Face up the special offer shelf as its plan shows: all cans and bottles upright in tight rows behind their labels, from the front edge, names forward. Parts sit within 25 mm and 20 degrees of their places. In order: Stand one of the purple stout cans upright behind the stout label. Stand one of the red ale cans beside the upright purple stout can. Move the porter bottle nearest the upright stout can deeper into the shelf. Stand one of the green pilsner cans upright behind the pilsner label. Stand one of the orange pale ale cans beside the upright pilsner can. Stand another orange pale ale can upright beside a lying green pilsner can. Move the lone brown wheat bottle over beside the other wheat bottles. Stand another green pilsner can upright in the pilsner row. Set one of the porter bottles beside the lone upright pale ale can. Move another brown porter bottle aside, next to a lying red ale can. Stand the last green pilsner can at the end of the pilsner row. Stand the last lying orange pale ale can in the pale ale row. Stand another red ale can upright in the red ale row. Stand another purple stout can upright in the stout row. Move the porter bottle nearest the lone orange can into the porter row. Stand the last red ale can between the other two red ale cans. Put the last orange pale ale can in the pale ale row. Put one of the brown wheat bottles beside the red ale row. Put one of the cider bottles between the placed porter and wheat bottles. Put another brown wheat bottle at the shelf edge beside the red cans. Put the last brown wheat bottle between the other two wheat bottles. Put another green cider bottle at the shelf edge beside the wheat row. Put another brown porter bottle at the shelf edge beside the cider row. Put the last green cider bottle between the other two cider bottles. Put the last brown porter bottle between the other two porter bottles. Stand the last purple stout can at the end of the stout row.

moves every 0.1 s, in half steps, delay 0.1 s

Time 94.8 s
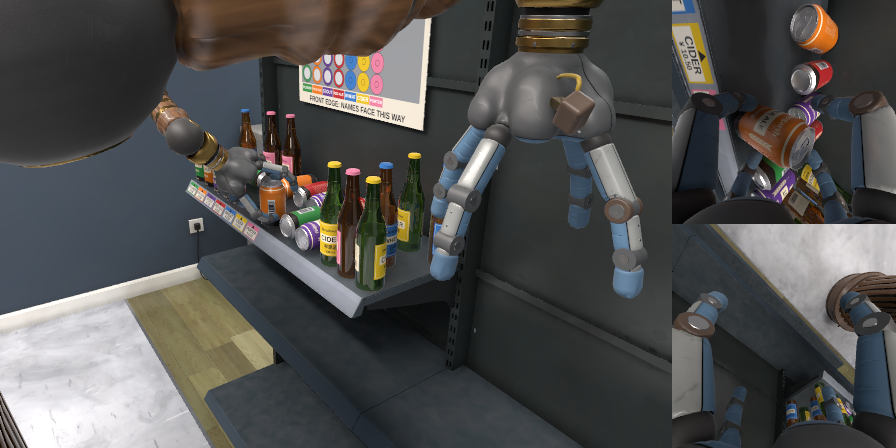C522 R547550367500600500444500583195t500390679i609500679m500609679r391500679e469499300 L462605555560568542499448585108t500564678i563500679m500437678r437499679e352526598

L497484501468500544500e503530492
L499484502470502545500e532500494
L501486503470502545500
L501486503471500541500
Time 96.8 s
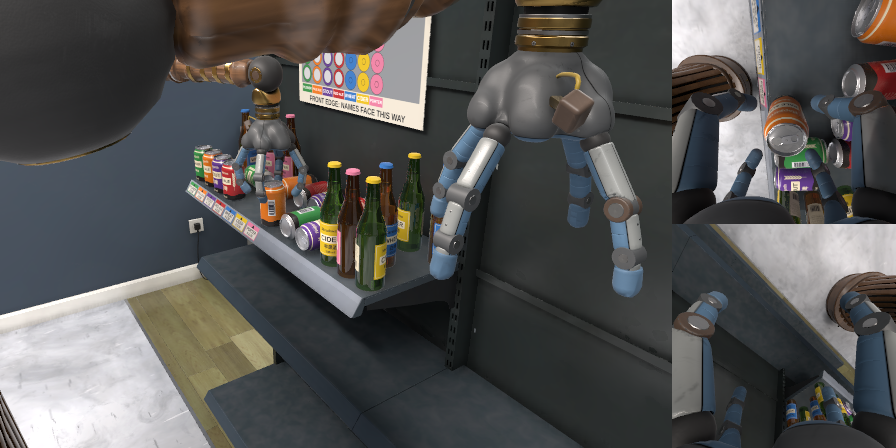C522 R547550367500600500444500583195t500390679i609500679m500609679r391500679e469499300 L461599553500600500519500598108t500564678i563500679m500437678r437499679e365525596

L494412513500494500500t500492500i492500500m500508500r508501500e501452509
L489382526500490500500t500489500i488500500m500512500r512500500e494434513
L483366543500482500500t500489500i488500500m500512500r512500500e483430513
L478370558499474502500t500489500i488500500m500512500r512500500e475432512
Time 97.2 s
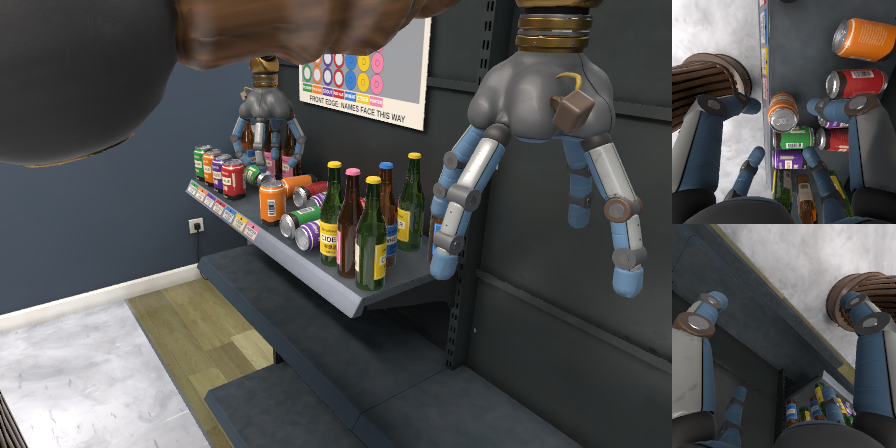C522 R547550367500600500444500583195t500390679i609500679m500609679r391500679e469499300 L460578557501600500512499599091t500555678i555500679m500445679r445500679e364515598

L473398578499466502500t500489500i488500500m500511500r511500500e469446510
L469434595500458500500t500489500i488500500m500511500r511500500e456466510
L465468613498450499500t500489500i488500500m500512500r512500500e452482509
L461490626497446501500t500489500i488500500m500512500r512500500e449492508
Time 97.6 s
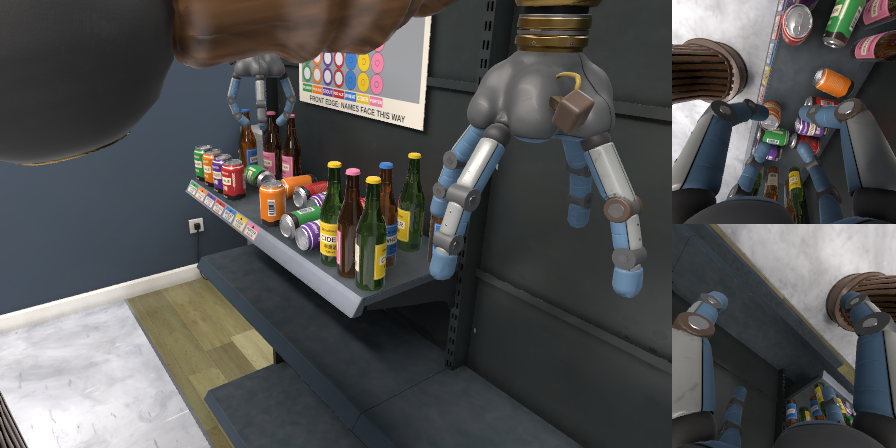C522 R547550367500600500444500583195t500390679i609500679m500609679r391500679e469498300 L454558576501600500483500599064t500541678i541500679m500458679r458500679e355503601

L458498634500442500500t500495501i499500500m500504500r504500500e456496506
L457498636502440501500t500497499i494500498m500505498r505500498e456496504
L456500635502440501500t500499500i497500500m500502500r502500500e470502502
L457498636502440501500i498500500m500501500r502500500e476496502
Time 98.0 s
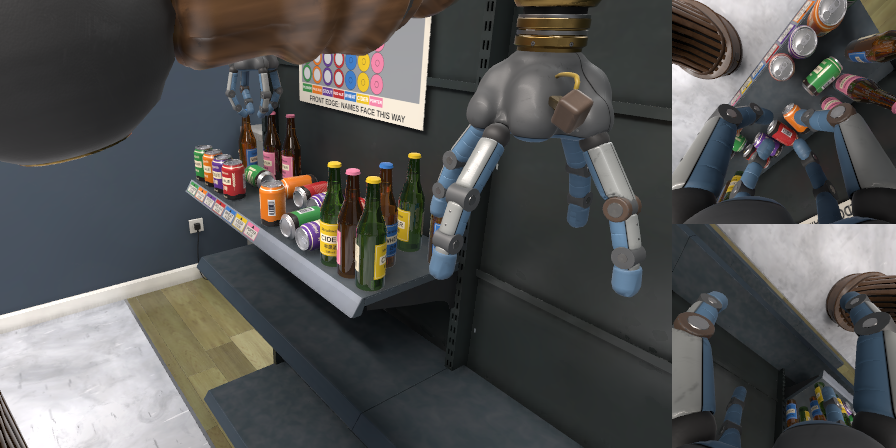C522 R547550367500600500444500583195t500390679i609500679m500609679r391500679e469499300 L446558605500600499442501581047t500533678i533500678m500467678r467500678e343502602

L457500636502440501500t500495499i495500498m500506498r506500498e485496501
L458500634503440499500t500499500i498500500m500501500r501500500e496496501
L459500625504444499500t500499500i498500500m500501500r501500500e504496501
L463498614504450501500t500497498i494500498m500505498r505500498e513492498
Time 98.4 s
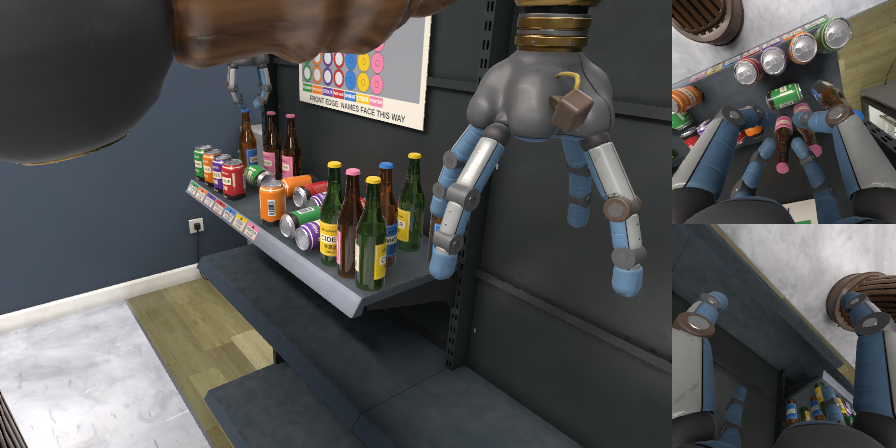C522 R547550367500600500444500583195t500390679i609500679m500609679r391500679e469499300 L437558635500600499412501547041t500531678i529500678m500470678r470500678e338501603

L469498595502458501500t500501501i501500501m500498501r498500501e522494499
L475498578504464499500t500498499i497500499m500503499r503500499e522496499
L481500561504472499500t500495498i493500497m500507497r507500497e522496499
L485498543502480501500t500500501i501500501m500499501r499500501
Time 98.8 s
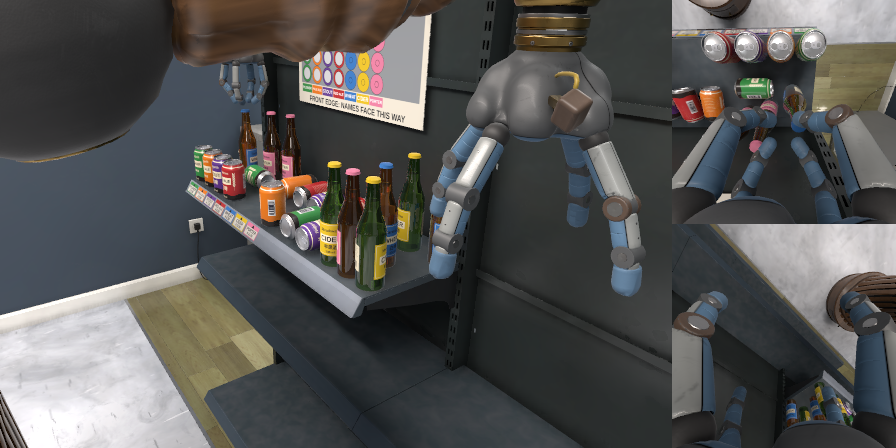C522 R547550367500600500444500583195t500390679i609500679m500609679r391500679e469499300 L430558656500600499401500517039t500530678i527500678m500471677r471500677e341500603

L492498525502488501500t500499500i497500499m500502499r502500499
L494500511t500503502i506500503m500496503r495500503
L497498503
L497498501503500499500m500497502
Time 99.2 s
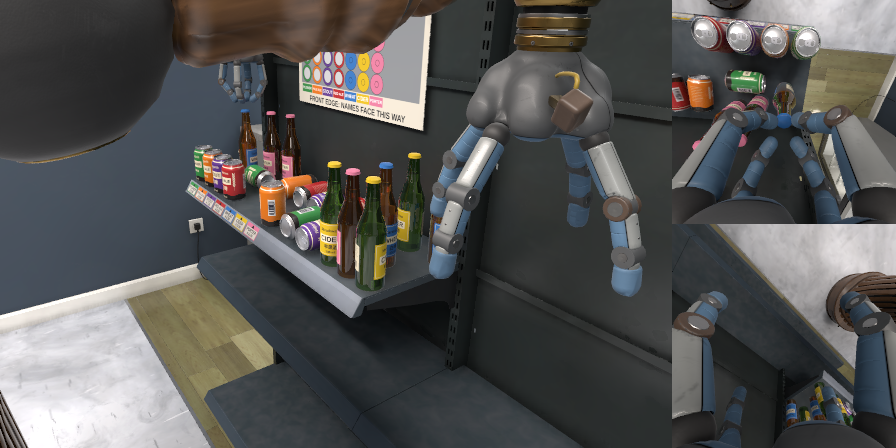C522 R547550367500600500444500583195t500390679i609500679m500609679r391500679e469499300 L429558661500600499400500510037t500529678i526500678m500472678r472500678e343499602

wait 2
Li501500500
hold
L499500497
L499498496
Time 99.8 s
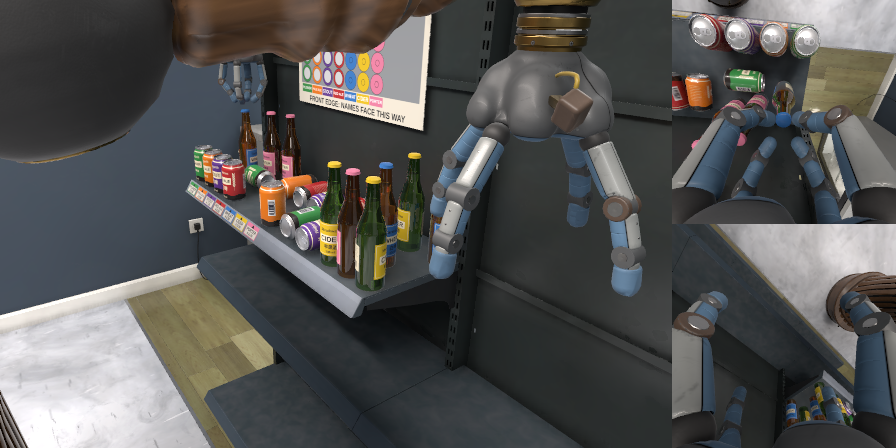C522 R547550367500600500444500583195t500390679i609500679m500609679r391500679e469499300 L429558661500600500400500509040t500530679i530500679m500470679r470500679e343499602

L497498497
L496498499
hold
hold
L498514499
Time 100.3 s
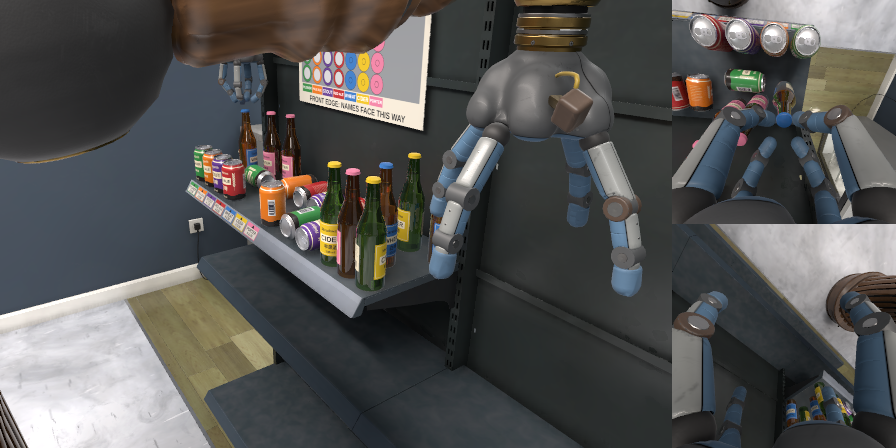C522 R547550367500600500444500583195t500390679i609500679m500609679r391500679e469499300 L429558661500600500400500509040t500530679i530500679m500470679r470500679e342499602

L496530499
L496544499
L496548501t500498500i497500500m500502500r502500500
L498536499t500492500i492500500m500508500r508500500e507516498
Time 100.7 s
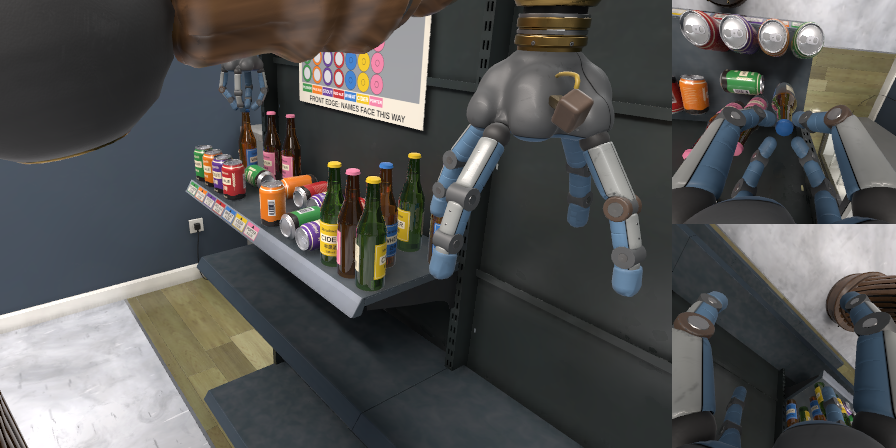C522 R547550367500600500444500583195t500390679i609500679m500609679r391500679e469499300 L429566661500600500400500509040t500530679i530500679m500470679r470500679e342503602

L498514499t500495500i495500500m500505500r505500500
L496502499t500495500i494500500m500505500r505500500
Lt500495500i494500500m500505500r505500500
Lm500505500r505500500
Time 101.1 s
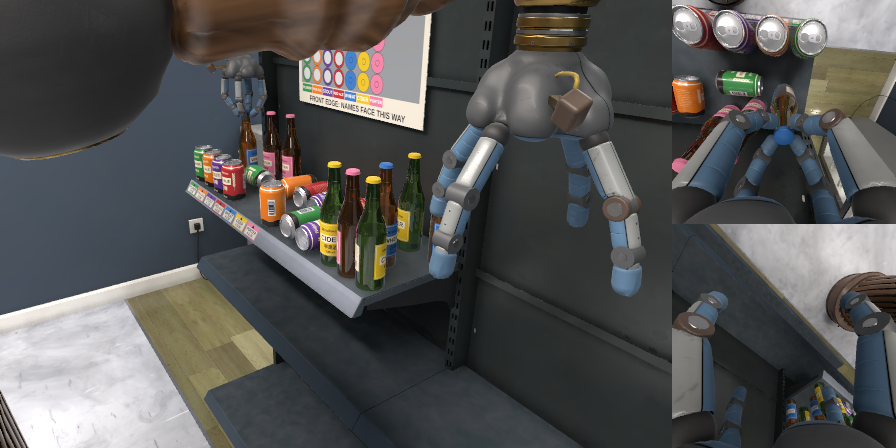C522 R547550367500600500444500583195t500390679i609500679m500609679r391500679e469498300 L429569661500600500400500509027t500523679i523500679m500476679r476500679e342505602

Lt500495500i494500500m500505500r505500500
Lt500495497i491500496m500508496r508500496
Lt500484490i476500484m500524485r524500485
Lt500475483i463500472m500537473r537500473
L498496499t500472481i460500469m500540470r540500470
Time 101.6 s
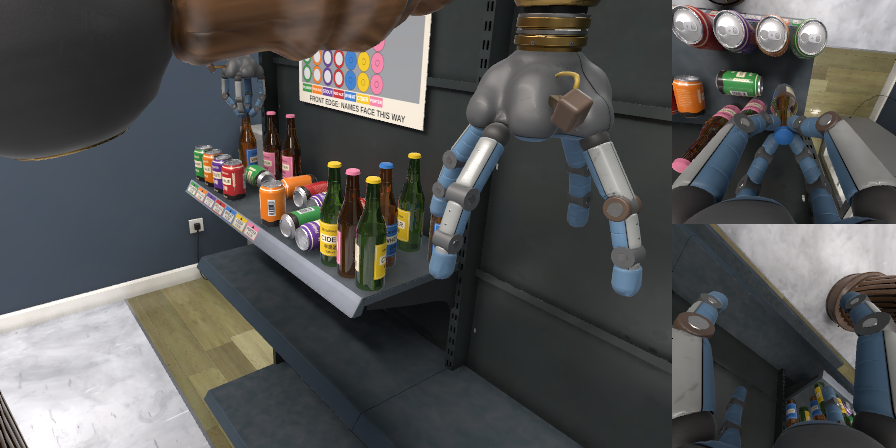C522 R547550367500600500444500583195t500390679i609500679m500609679r391500679e469498300 L429569661500600500400500509020t500520679i519500679m500480679r479500679e342505602

L499478497m500539471
L500452494500502500500
L503412484500506500500
L508376475500508500500e522432499
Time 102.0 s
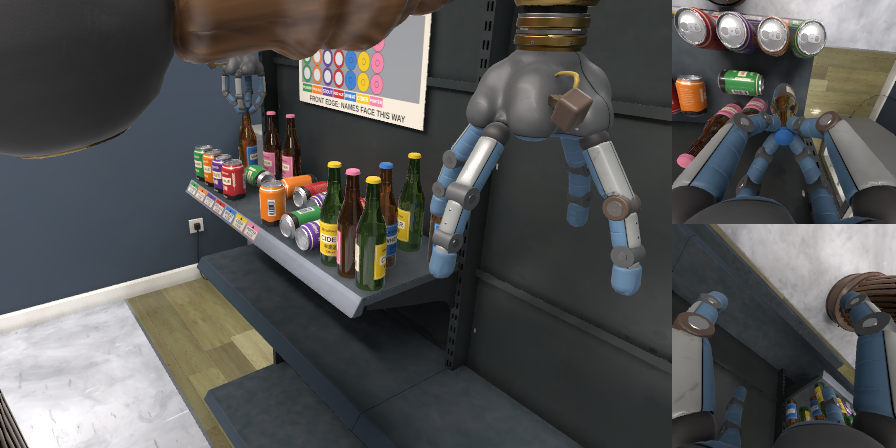C522 R547550367500600500444500583195t500390679i609500679m500609679r391500679e469498300 L430565661500600500401500510019t500519678i519500678m500480678r480500678e342503602

L516356465500514500500e527422495
L524356455500520500500e533424490
L532378445500524500500e537436490
L539406437499528502500e534442486
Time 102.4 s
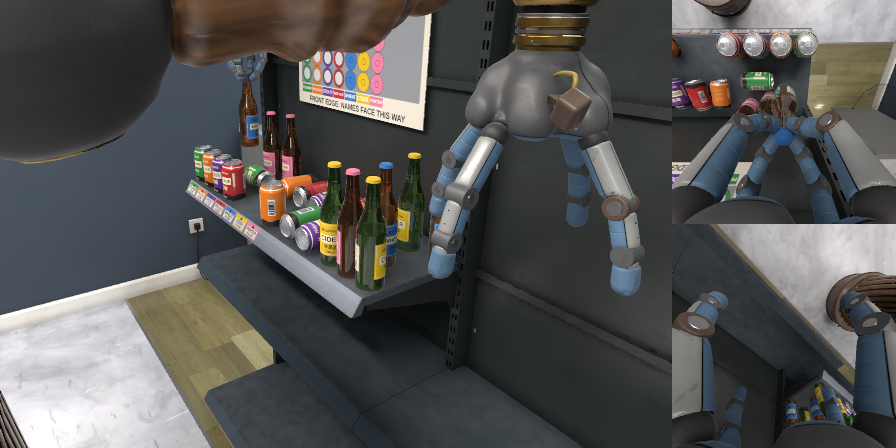C522 R547550367500600500444500583195t500390679i609500679m500609679r391500679e469499300 L433537654501600501402500521019t500519678i519500678m500480678r480500678e344488602

L544444426497532501500e530452487
L548474417498536499500e529470491
L553490408500542500500e530496493
L559494398500546500500e544500494
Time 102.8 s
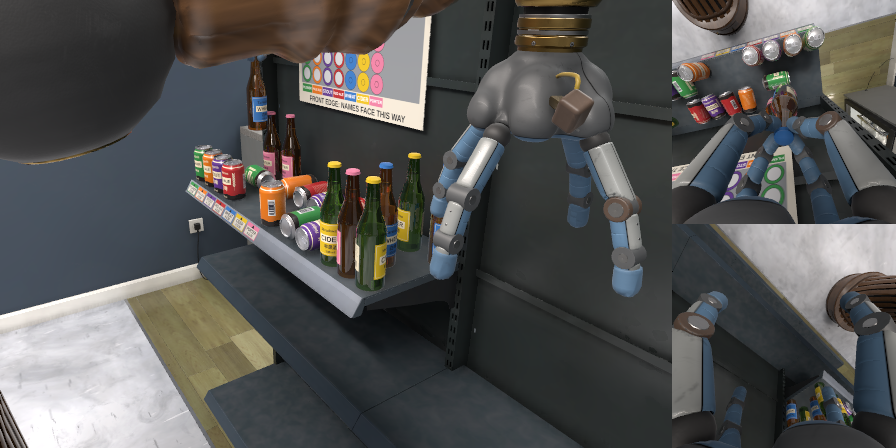C522 R547550367500600500444500583195t500390679i609500679m500609679r391500679e469499300 L444524638500600500410500544019t500519678i519500678m500480678r480500678e349478599

L566496389498550499500e549476487
L570496382498552499500e556472484
L570492378498554499500e565490484
L570496378498554499500e572502482
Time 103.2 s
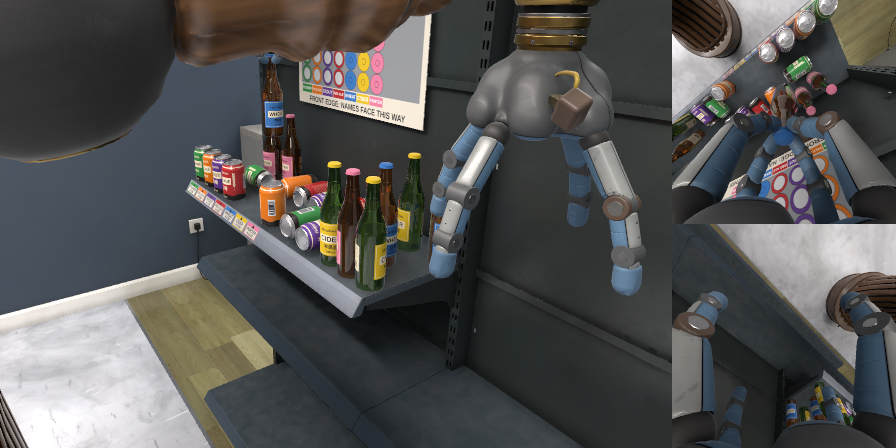C522 R547550367500600500444500583195t500390679i609500679m500609679r391500679e469499300 L459524614500600501433499574019t500519678i519500678m500480678r480500678e357474597

L571496381498554499500e577504478
L570494382498554499500e581504473
L570494382498554499500e588502467
L568496382498554499500e591506462
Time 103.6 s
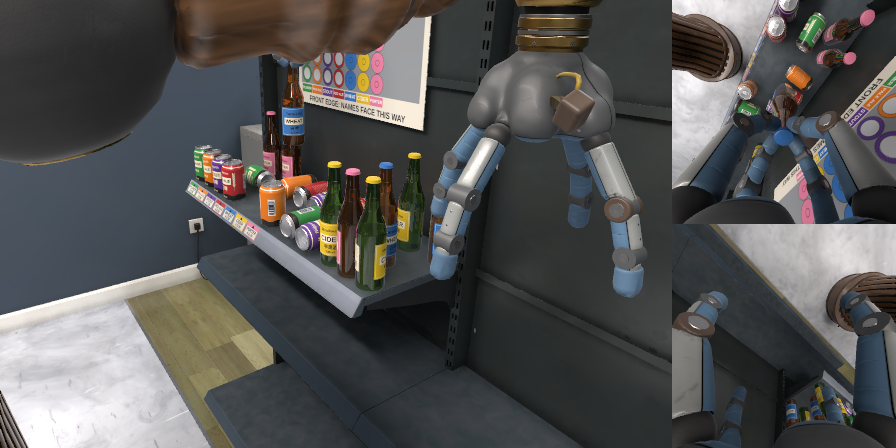C522 R547550367500600500444500583195t500390679i609500679m500609679r391500679e469499300 L476524587500600500470499595019t500519678i519500678m500480678r480500678e373474593

L568496382501554498500e593506456
L568494382501552498500e594506450
L568494384498552499500e592504443
L564496387498552499500e589504438
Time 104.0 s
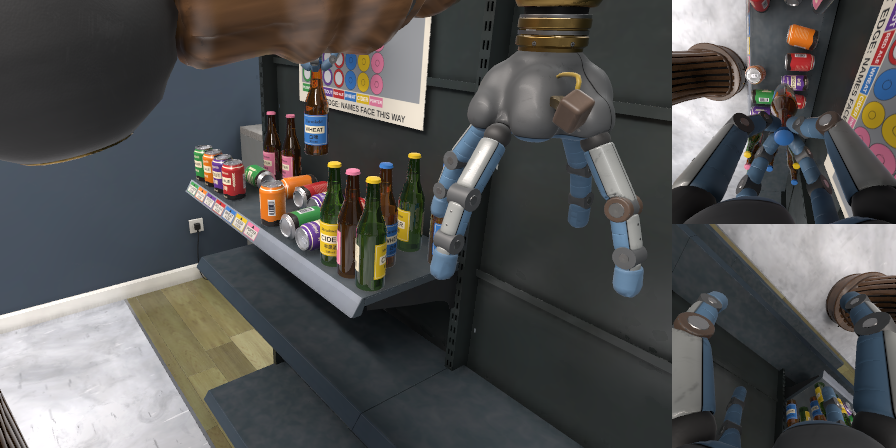C522 R547550367500600500444500583195t500390679i609500679m500609679r391500679e469499300 L492524560500600501512499599019t500519678i519500678m500480678r480500678e392475583

L559498396499548497500e584504436
L554502404501542498500e573506436
L548516417501538498500e567516441
L542536428499534497500e557526450
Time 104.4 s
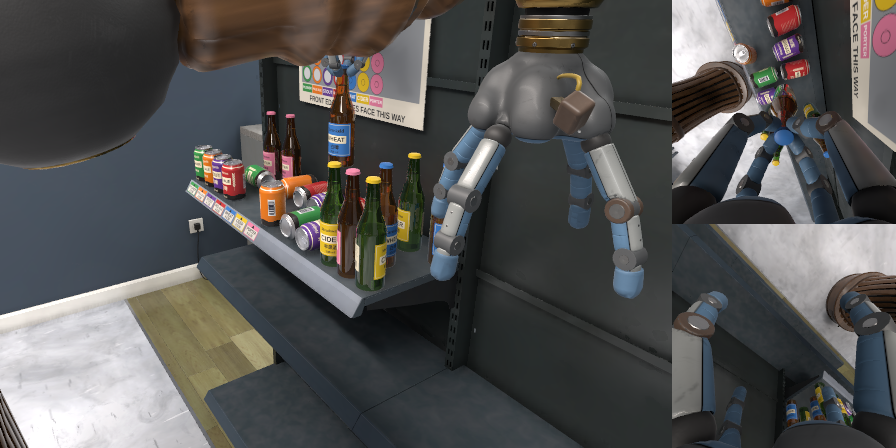C522 R547550367500600500444500583195t500390679i609500679m500609679r391500679e469499300 L507525536499600500547500588019t500519678i519500678m500480678r480500678e410475570

L534562438499528497500e548538459
L529580447501524498500e542548464
L523594459501520498500e533554473
L517598468499514497500e526556479
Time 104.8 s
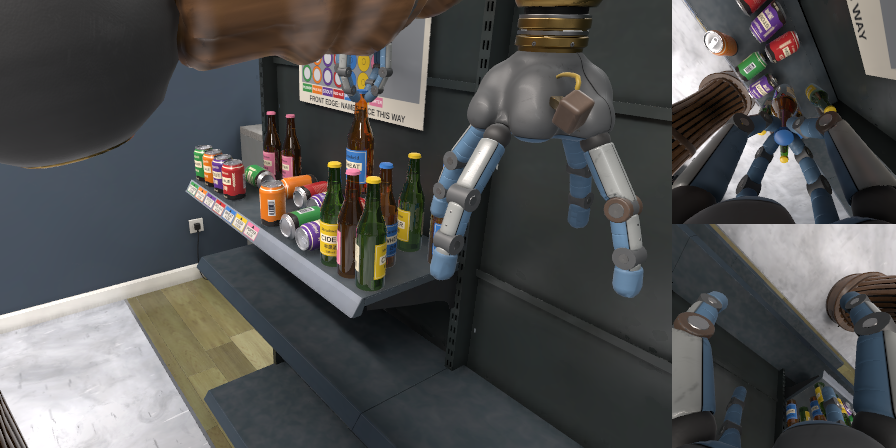C522 R547550367500600500444500583195t500390679i609500679m500609679r391500679e469499300 L516538521499600500567500575019t500519678i519500678m500480678r480500678e420483561

L510596478499510497500e517558487
L503590486501506498500e512552489
L498574495501502498500e506542494
L496552501e503532497
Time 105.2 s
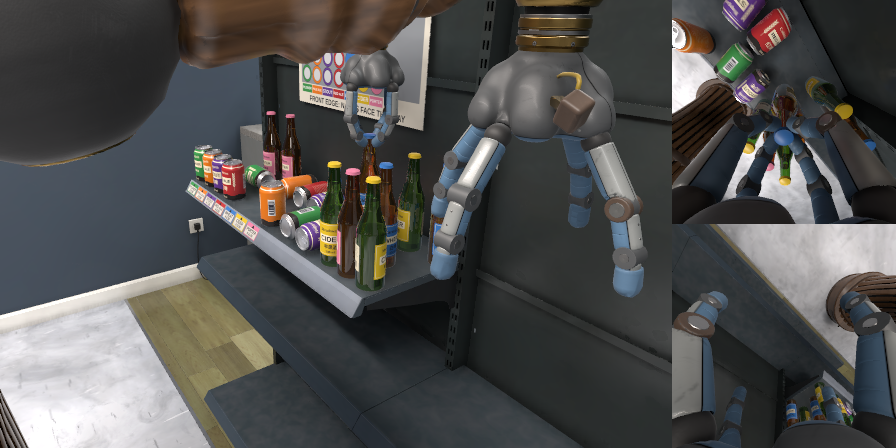C522 R547550367500600500444500583195t500390679i609500679m500609679r391500679e468498300 L520561515499600500573500568019t500519678i519500678m500480678r480500678e424495558

L495526502e506518494
L495512502t500480487i469500479m500531479r531500479e504510495
L496504501t500493496i489500494m500511494r511500494e505506491
Lt500501500i501500500m500499500r499500500
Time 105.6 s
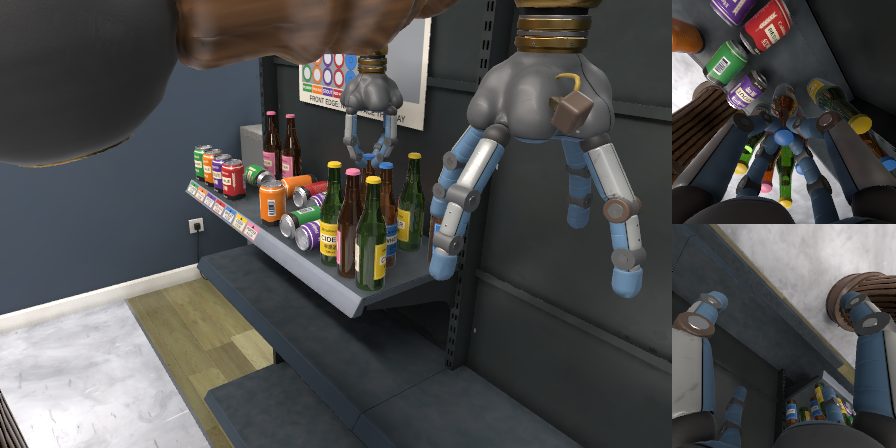C522 R547550367500600500444500583195t500390679i609500679m500609679r391500679e468498300 L520570515500600500573500568019t500519678i519500678m500480678r480500678e424500559

Lt500501500i501500500r499500500
Lt500501500i501500500m500499500r499500500
Lt500501499i501500499m500498499r499500499
Lt500505499i506500499m500495499r495500499
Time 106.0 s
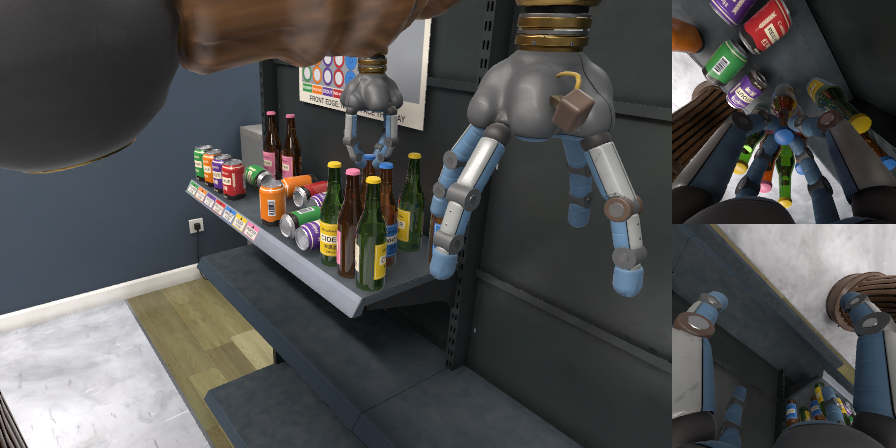C522 R547550367500600500444500583195t500390679i609500679m500609679r391500679e469499300 L520569515500600500573500568024t500521679i521500679m500478679r478500679e424499559

Lt500507500i507500500m500494500r494500500
Lt500507500i506500500
Lt500503501m500498501r498500501
Lt500500501i501500500
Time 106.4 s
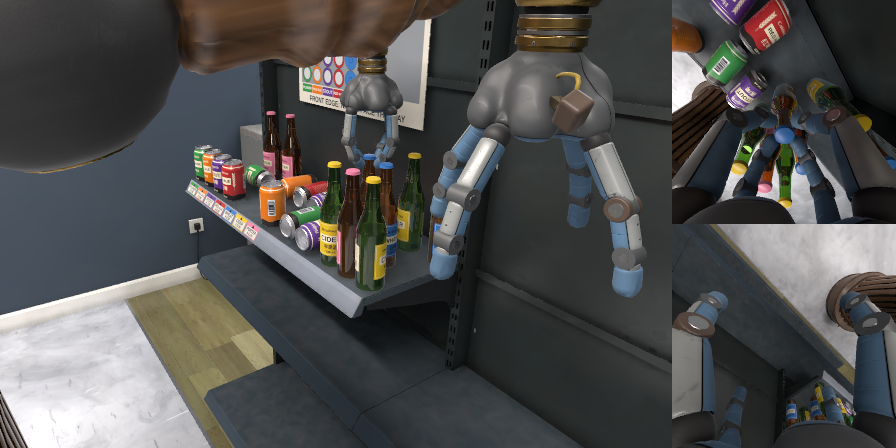C522 R547550367500600500444500583195t500390679i609500679m500609679r391500679e469499300 L520569515500600500573500568036t500528678i527500679m500473678r473500679e424499559

hold
Lt500499500
Li499500500
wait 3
L495496502
hold
hold
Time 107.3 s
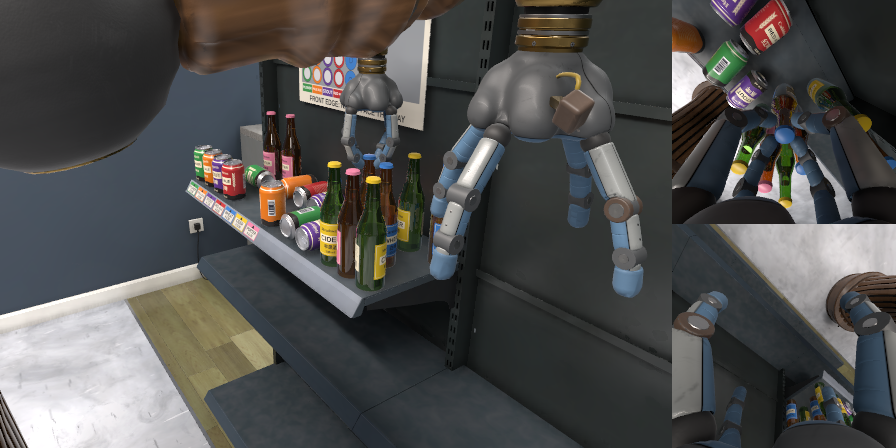C522 R547550367500600500444500583195t500390679i609500679m500609679r391500679e469499300 L520569515500600500573500568036t500528679i527500679m500472679r472500679e424499559

hold
L496460501t500506500i506500500m500494500r494500500
L493424502500498500500t500511500i512500500m500489500r489500500
L486410504500486500500t500515500i516500500m500484500r484500500e499456496
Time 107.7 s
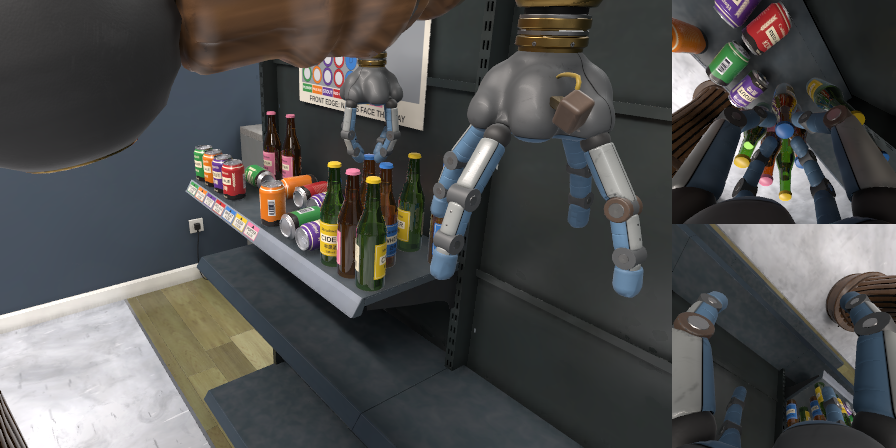C522 R547550367500600500444500583195t500390679i609500679m500609679r391500679e469499300 L520563516500600500573500568042t500531679i530500678m500470679r470500679e424498559

L478418509498474499500t500517500i518500500m500482500r482500500e495456502
L469448517498456499500t500518500i519500500m500481500r481500500e484474516
L461484522496440499500t500518500i519500500m500481500r481500500e475496529
L454498529496428501500t500514500i516500500m500484500r484500500e466502537
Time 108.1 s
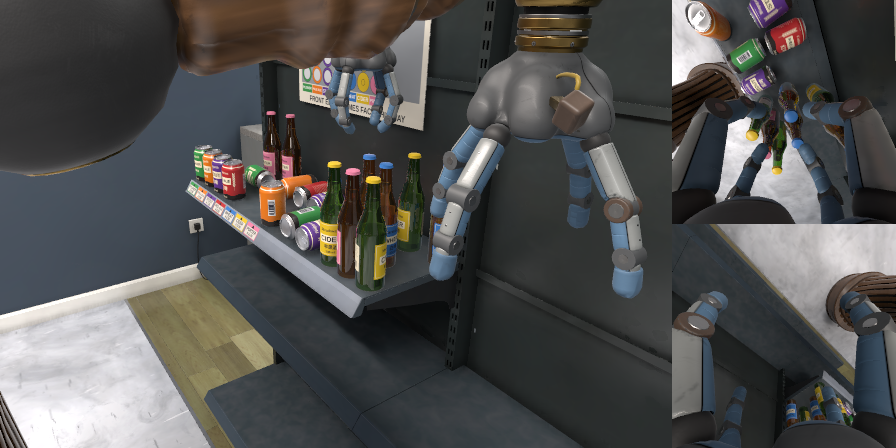C522 R547550366500600500444500583195t500390679i609500679m500609679r391500679e469499300 L515550518501600500552500585084t500553679i551500679m500449679r449500679e420489562

L447500532496418501500m500490500e460500541
L445504532494414500500e458502543
L443510531493412502500e453506543
L442520533493412502500e451512542
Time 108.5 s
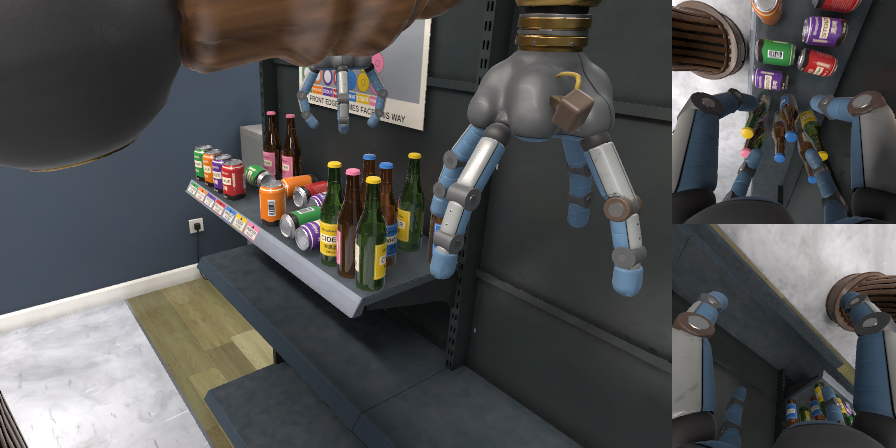C522 R547550367500600500444500583195t500390679i609500679m500609679r391500679e469499300 L504551525503600497491503600107t500563679i563500678m500437679r437500679e410489573

L444536534493412502500e450520542
L444552534492410504500e451524538
L444570534490410503500e449534537
L444586534490412503500e447548537
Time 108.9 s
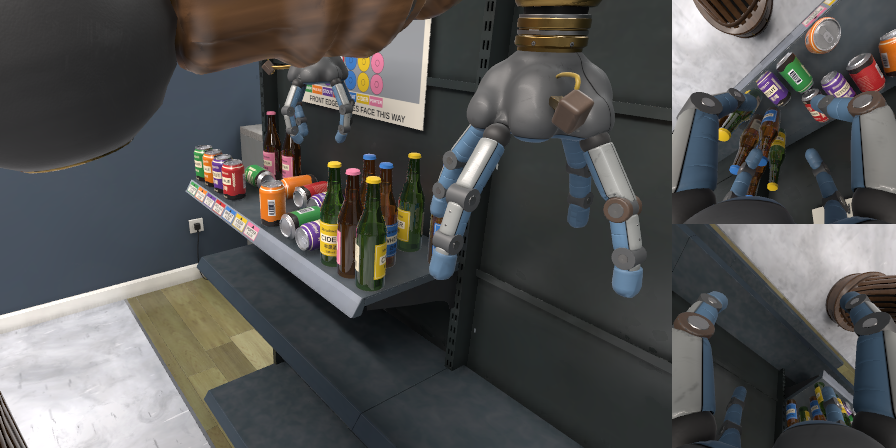C522 R547550367500600500444500583195t500390679i609500679m500609679r391500679e469499300 L492560532505600495429507570108t500563679i564500678m500436679r436500679e397492583

Re507500505 L448598529492424504500e454556529
Re505500504 L456602523492438504500e463560521
L469600517495454502500e477560511
L481592512497470501500e488554504
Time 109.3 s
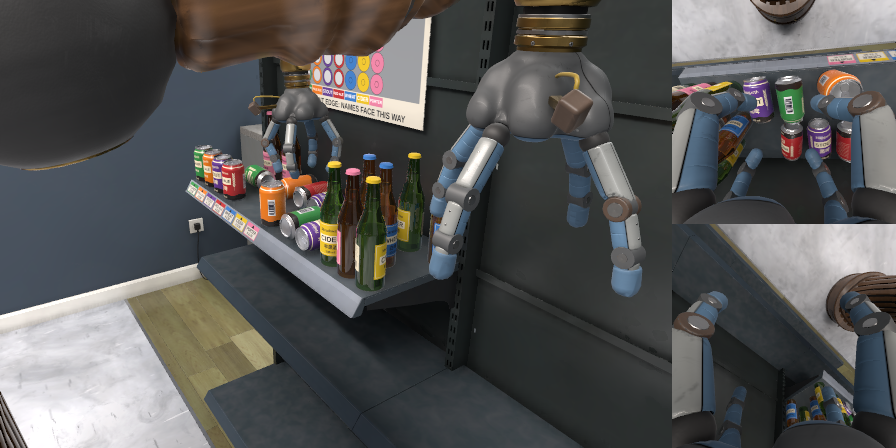C522 R547550367500600500444500583195t500390679i609500679m500609679r391500679e469499300 L482583538506600492403508521108t500564679i564500678m500436679r436500679e386503591

L488576504497486501500e496544499
L493558502
L497532501
L496516501
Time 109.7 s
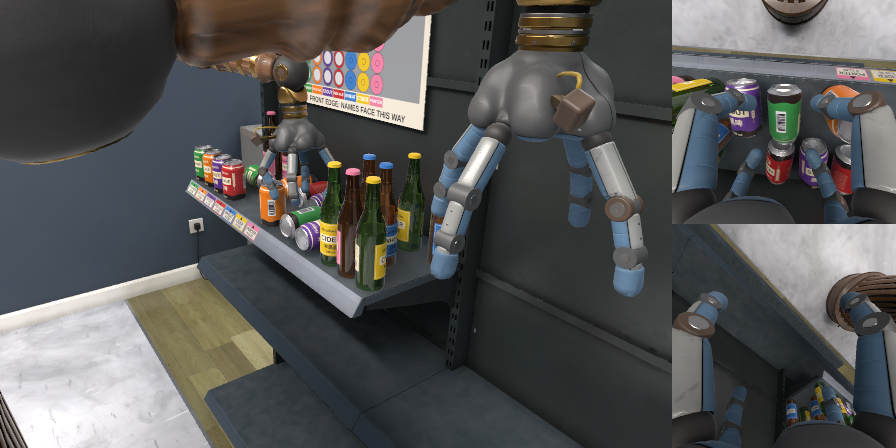C522 R547550367500600500444500583195t500390679i609500679m500609679r391500679e469498300 L481599539506599491401507511108t500564679i564500678m500436679r436500679e383513591

hold
hold
hold
hold
L498514499
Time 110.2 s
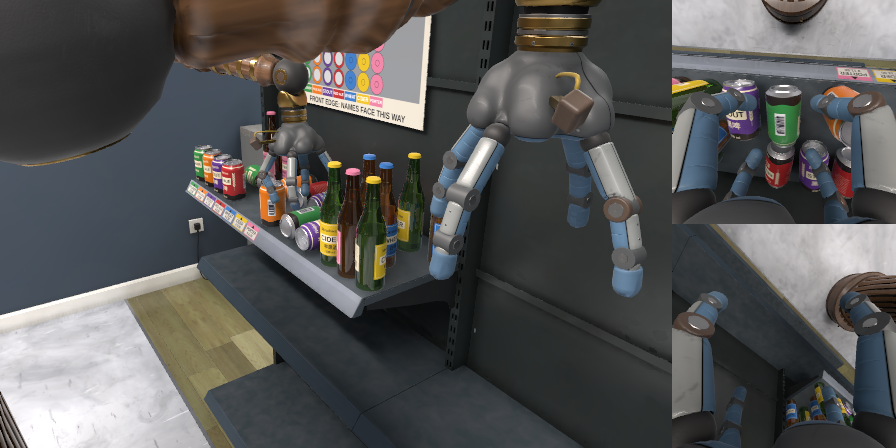C522 R547550367500600500444500583195t500390679i609500679m500609679r391500679e469499300 L481600539506599492401507512108t500564679i564500678m500436679r436500679e383514591

L499532497
L501552496e512530489
L501562496t500497500i498500500m500503500r503500500e515530488
L502554494t500492500i492500500m500509500r509500500
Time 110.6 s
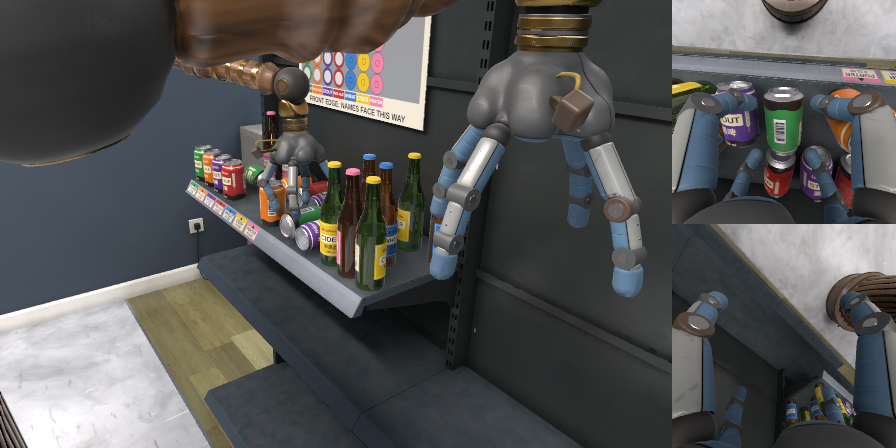C522 R547550367500600500444500583195t500390679i609500679m500609679r391500679e469498300 L481607538506599492401507512108t500564679i564500678m500436679r436500679e384518590

L499538496t500495500i495500500m500505500r505500500
L498518499t500495500i496499501m500505500r505500500
Lt500498499i498500500r503499499
Lt500494499i492501499m499508498r509499498
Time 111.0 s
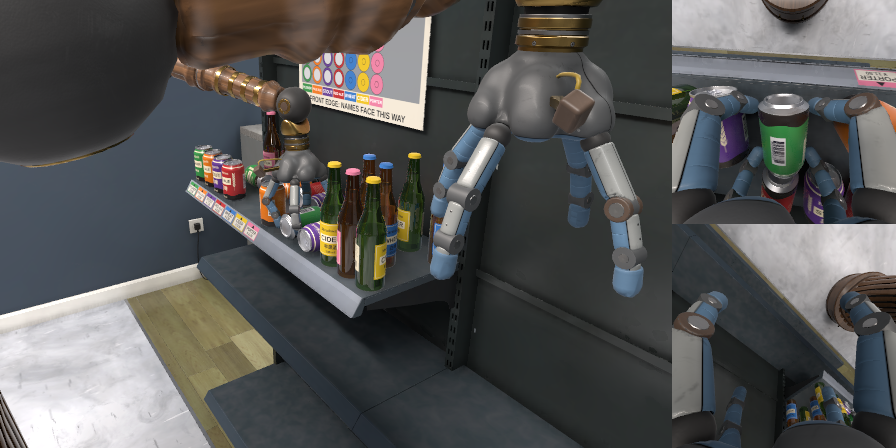C522 R547550367500600500444500583195t500390679i609500679m500609679r391500679e469499300 L482616537506599491401507512097t500558679i559499679m501442679r441501679e385523589

Lt500491498i486501497m499514497r514499497
Lt500490498i484502497m499516496r515499497
Li486502497
Lt500490498i487503497m497513497r513497497
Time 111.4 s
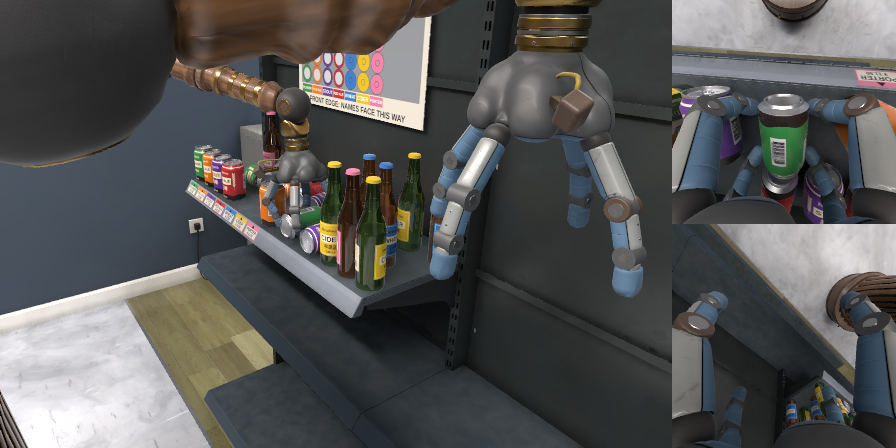C522 R547550367500600500444500583195t500390679i609500679m500609679r391500679e469499300 L482616537506599491401507512091t500556679i556498679m502445678r445502678e385523589

Li488504497
Li488505497m496512497r512496497
L496494501
L496478501
L497454501501500498500
L494418504502500494500i488506497m495512497r512495497e494454511
L486386510503502491500e478434520
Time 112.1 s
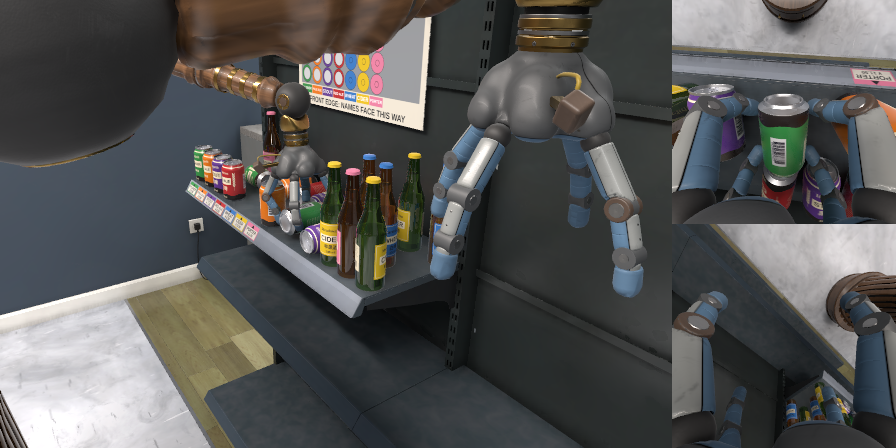C522 R547550367500600500444500583195t500390679i609500679m500609679r391500679e469499300 L482611538507599492401508512091t500556679i556498678m502445678r445502678e385521589

L476372521508504482500i488507497e454428529
L466374531513504475500e429434533
Re509504505 L458394541516506467500e412452535
L455422546519506464500i488508496m494512497r512494497e398468532
